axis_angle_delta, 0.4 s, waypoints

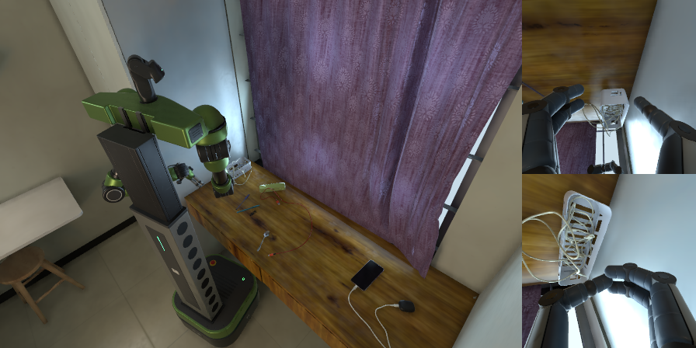R 508 161 206, 34 47 -81, -21 88 42, 0, tips 0 -4 129, 12 4 130, -12 4 131. L 304 212 141, 46 -8 -89, 37 92 10, 70, tips 0 44 144, 12 -43 145, -12 -43 145. Base. Camera -585 -914 1279, 63 45 -64, 52 -85 -9

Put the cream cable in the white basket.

right position: 0.9 0.2 -3.0; rotation: -0.69 -0.10 0.72 25.3; thumb: 0.0 0.1 0.0; index: 0.0 -0.1 0.0; middle: 0.0 -0.1 0.0
left position: 0.0 0.0 0.0; gripper: 7.0; thumb: 0.0 -0.1 0.0; index: 0.0 0.0 0.0; middle: 0.0 0.1 0.0
base: 0.0 0.0 0.0
